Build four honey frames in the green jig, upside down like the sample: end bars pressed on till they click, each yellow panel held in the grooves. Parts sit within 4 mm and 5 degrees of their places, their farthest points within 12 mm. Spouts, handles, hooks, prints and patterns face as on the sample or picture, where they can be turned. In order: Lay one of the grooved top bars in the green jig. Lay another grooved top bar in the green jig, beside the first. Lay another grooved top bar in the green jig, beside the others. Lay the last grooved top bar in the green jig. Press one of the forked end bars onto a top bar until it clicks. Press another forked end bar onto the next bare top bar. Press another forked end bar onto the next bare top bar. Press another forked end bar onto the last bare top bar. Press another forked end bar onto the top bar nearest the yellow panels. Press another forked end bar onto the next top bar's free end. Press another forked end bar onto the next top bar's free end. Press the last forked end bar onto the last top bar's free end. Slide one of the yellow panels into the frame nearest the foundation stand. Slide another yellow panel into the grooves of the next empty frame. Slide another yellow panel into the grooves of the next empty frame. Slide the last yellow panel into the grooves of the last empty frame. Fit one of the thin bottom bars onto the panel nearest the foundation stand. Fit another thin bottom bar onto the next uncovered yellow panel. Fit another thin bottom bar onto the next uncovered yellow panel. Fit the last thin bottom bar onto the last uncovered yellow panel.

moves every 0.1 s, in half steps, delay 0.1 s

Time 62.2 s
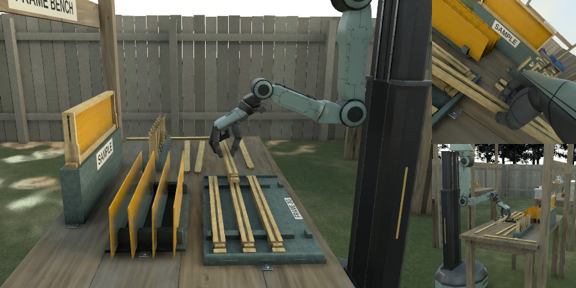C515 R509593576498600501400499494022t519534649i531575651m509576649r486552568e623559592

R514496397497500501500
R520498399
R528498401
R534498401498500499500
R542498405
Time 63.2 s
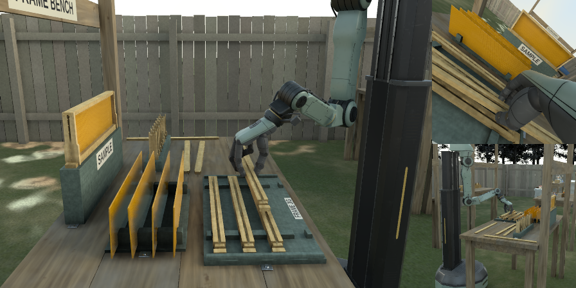C515 R527592521497600500400497495022t519534649i531575651m509576649r486552568e614559589

R561500416
R561498416
R556504422
R546514433
R532520453
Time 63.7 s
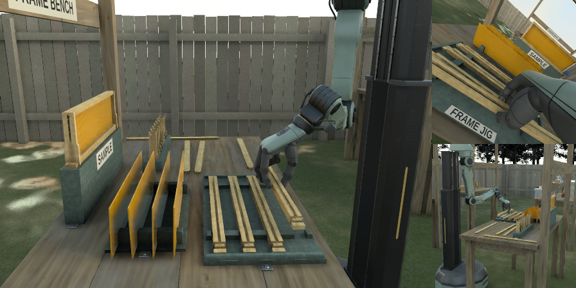C515 R543593498497600500400497496022t519534649i531575651m509576649r486552568e610558579

R517522477499500497500
R505516494
hold
hold
hold
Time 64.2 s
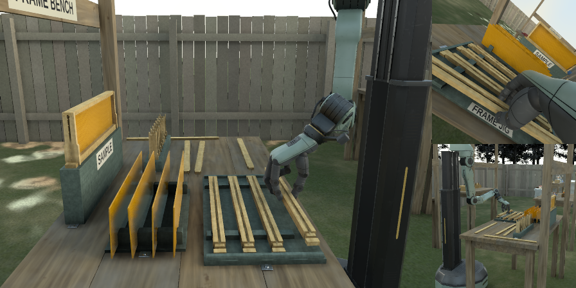C515 R548597491498600500400498496022t519534649i531575651m509576649r486552568e609558576

R500502500
R498506499499502502500
R496512500499504502500
R496518500497504501500
R498522499
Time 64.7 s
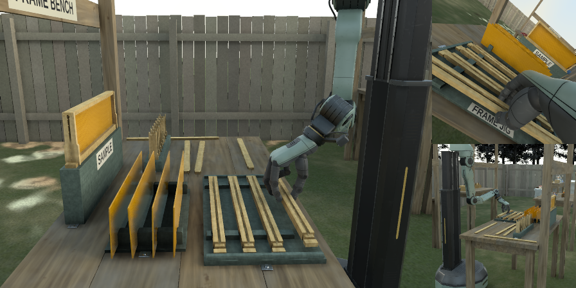C515 R548599491497600499400497498022t519534649i531575651m509576649r486552568e610558576

R500522500499500502500
R500518500t503518496m499493498
R500510500
hold
hold
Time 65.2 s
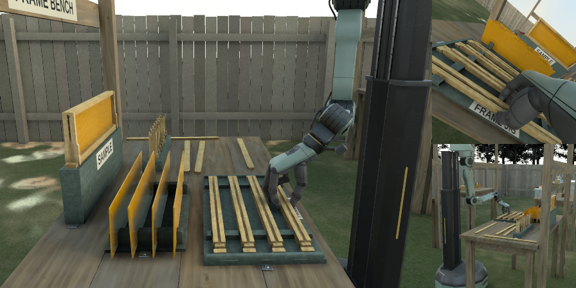C515 R547603491496600498400496498022t519534649i531575651m508576650r486552568e610558577

R500502500t503513497i499492498m499495498
R500498500t501505499i500497499m500498499
Rt500499500i500501500m501500500
R500498500m500501500
R500492500i500501500
R500484500t500499500i500501500m500501500
R500474500t500497500i500503500m500503500
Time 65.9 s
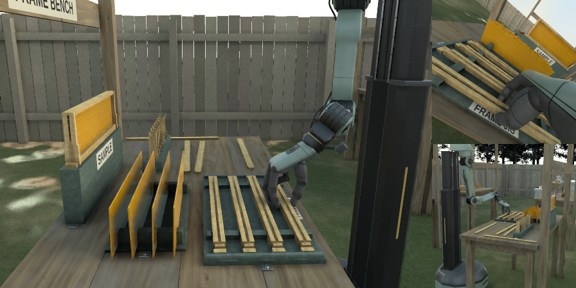C515 R547602491496600498400496498026t519532649i531577651m508577650r486552568e610558577

R500466500t500495500i499506500m500505500r500498503
R500470500t500497500r500497507
R499482502t500500499i500503500r500497508
R500492500i500500499r500499507
Rt500501500r500500505
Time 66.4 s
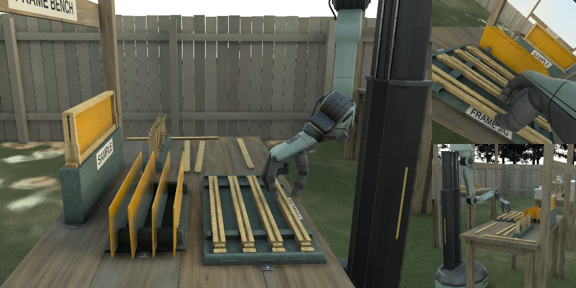C515 R547595491496600498400496498035t519529649i531583651m508582650r487549575e609558576

Rr500500503
hold
hold
Rt500496501i500507502m499495497
Rt500483502i497521503m498480483
Rt500469501i496533501m499472463
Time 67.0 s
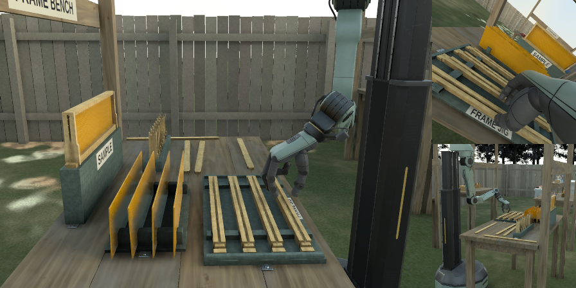C515 R547595491496600498400496498040t519524650i530592652m507573644r487549579e609557576

Rt500465498i492532497m501479452r500500501
Rt501475496i493521495m501492462
Rt500487497i494509497m501498482
Rm500499493
Rm500500496
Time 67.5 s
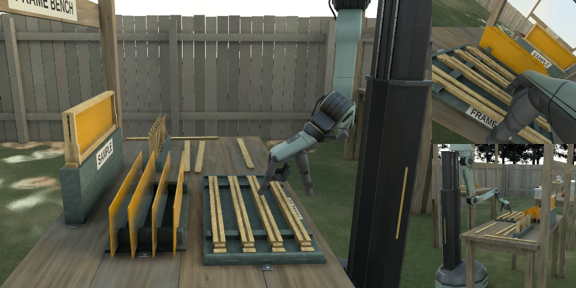C515 R547595491496600498400496498081t519488648i521623649m508552593r487549580e609557576

R499498502t500503501i499497501
R493496510t500507501i499493501
R485494519t501510501i500491501
R470490537503500499500t500510500i500491500
R456484552504500500500t500510500i500491500
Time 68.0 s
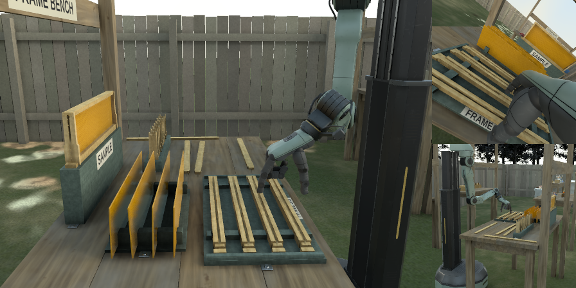C515 R545594494497600498400497498069t520496649i519615650m508553589r487549580e609558577

R446480565506500501500t500510500i500490500
R438476573507500499500t500511500i500490500
R436476576507500499500t500511500i500489500
R437476575506500501500t500511500i500489500
R437476575508500502500t500510500i500490500
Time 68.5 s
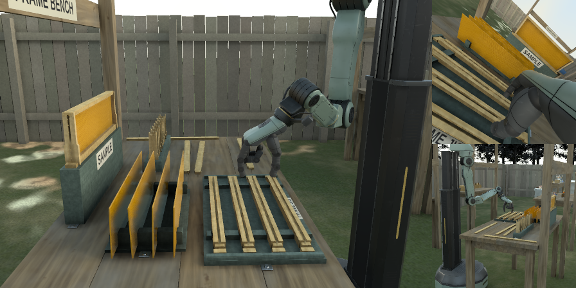C515 R527588516498600504400498498041t519514649i519596650m508553589r487549580e609558583

R437476575508500502500t500503500i500496500
R436474576506500501500t500502500i500497500
R436476576506500501500t500503500
R435476574506500501500t500502500i500496500r500500499
R435476574508500502500t501507499i501491499m500500498r500500497
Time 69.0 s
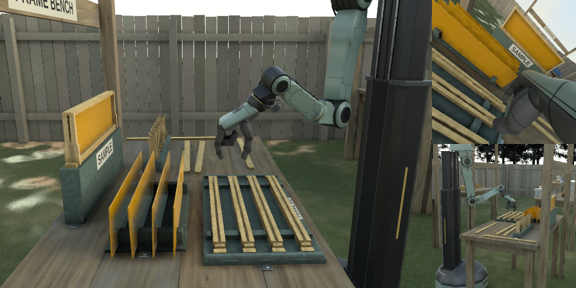C515 R511582535498600509400499497032t519520649i520591650m508552589r487549580e606558583

R437476575508500502500t500501500i499500500m500500501r500499500
R437476575506500501500i500503500m500500501r500500501
R436476576506500501500i499504500
R436476576508498502500
R437478575508500502500
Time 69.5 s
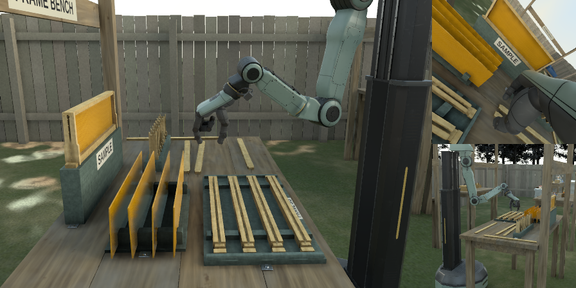C515 R493575557498599515400499497030t519522649i520590650m508552589r487548580e597557583

R437478575506500501500
R436478576506500501500
R436480578506500501500
R436482578504500500500
R436484578504500500500
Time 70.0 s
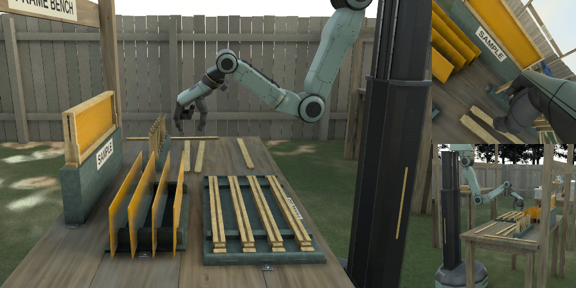C515 R475569579499598521400500496031t519522649i519590650m508552589r487548580e582553585

R436486578
R434488577504500502500
R434490577504500502500
R436492578
R435494580
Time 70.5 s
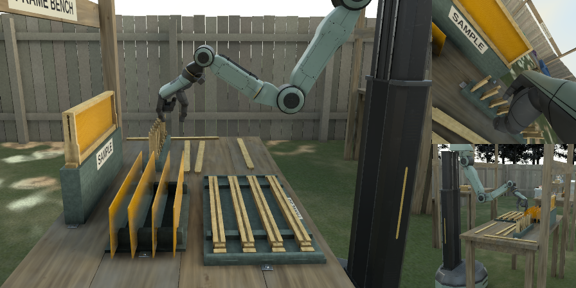C515 R457566601500597523400501496031t519522649i519590650m508552589r487548580e567547591

R436498578
R443506566501500503500
R454516552
R473522530
R490522513
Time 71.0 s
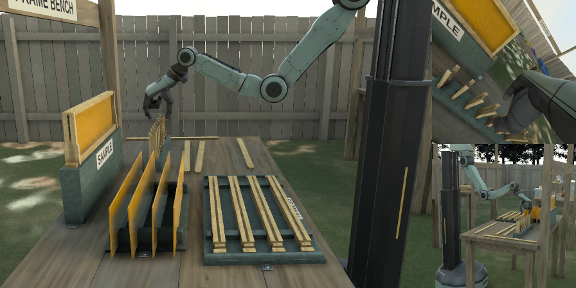C515 R442568620500597524400501496031t519522649i519590650m508552589r487549580e554538600

R497516501
R501506498502500501500
hold
hold
hold
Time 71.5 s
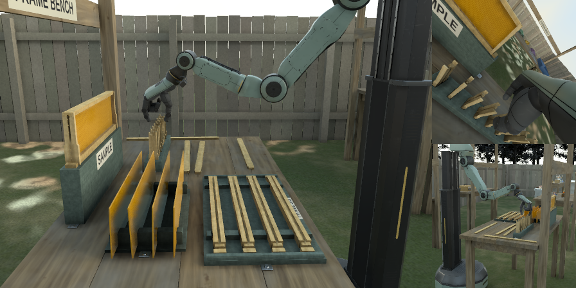C515 R441570621499597524400500496031t519522649i519590650m508552589r487549580e554538600

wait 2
R499508497t500505500i500497500
R499516497t500506500i500495500
R500528500t500506500
R500536500t500505500i500495500
R498536499t500504500i500495500
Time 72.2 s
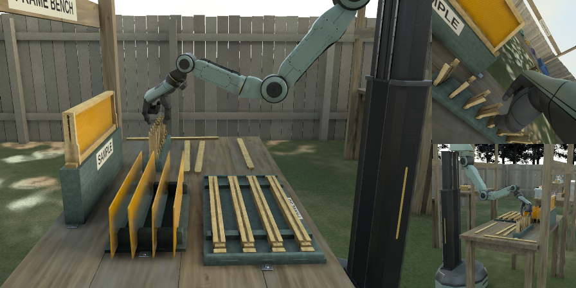C515 R441574620499597524400500496023t520527649i520587650m508552589r487549580e554538600

R498532499t500504500i501495500
R501524498t500504500i501495500
R501516498t500504500i501495500
Rt500505500i500495500
R500502500t500505500i500495500
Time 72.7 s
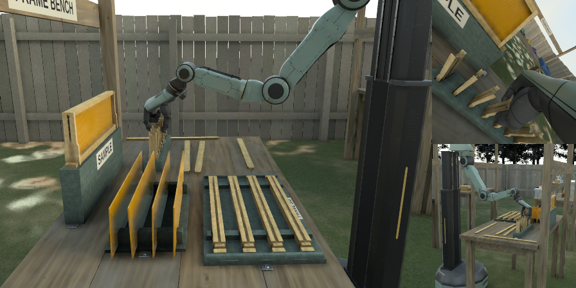C515 R441582620499597524400500496013t520534649i521579650m508552589r487549580e556539600

Rt500503499i500497499
Rt501510497i501490497m500500497r500500497
Rt501516495i502484495m500500496r500500496
Rt502518495i503484495
Ri503483495m500500496r500500497
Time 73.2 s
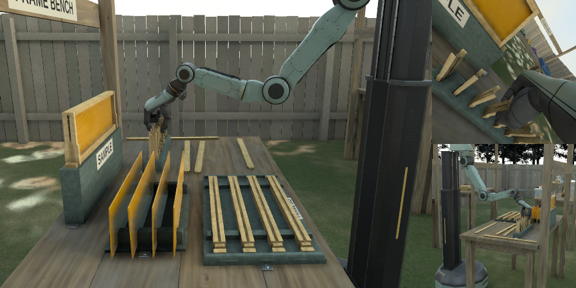C515 R441582620499597524400500496010t519536648i521577650m508552586r487549576e556539600

Rm500500496r500500497
R500498500m500500496r500500497
R500488500t502518495m500500496r500501497
R500474500m500500496r500501497
R500452500
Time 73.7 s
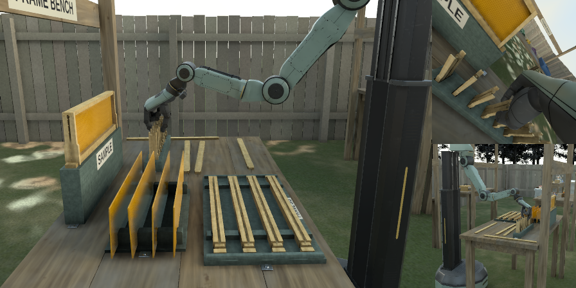C515 R441579620499597524400500496010t519536649i521577650m508553579r487549571e555539600

R503436497m500501497r500501497
R516438490
R532454477
R553478461m500501499r500501499
R571498447
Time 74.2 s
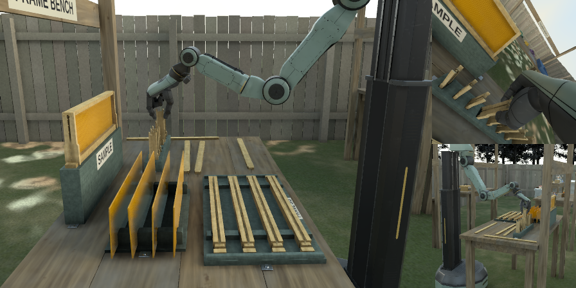C515 R446566616498597524400499496011t519536649i521577650m508554576r487550568e556539599

R579508437
R581510434
R577512428
R574512424
R571512422
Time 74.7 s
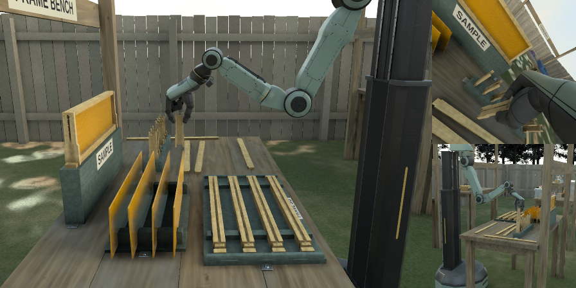C515 R467568598498597525400499496011t519536649i521577650m508554576r486551568e573550591

R566512418
R561512416
R558512412
R554512410
R551510409
